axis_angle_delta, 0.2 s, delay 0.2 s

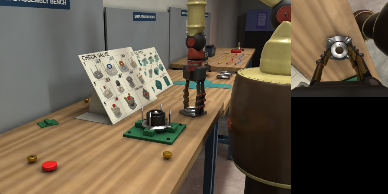R 315 -214 33, 0 0 -100, -69 73 -1, 61. Base. Camera 424 966 390, 8 -96 -26, -100 -8 0

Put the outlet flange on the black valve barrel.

position: 0.2 0.6 1.7; rotation: -0.55 0.06 -0.83 4.9; gripper: 5.2
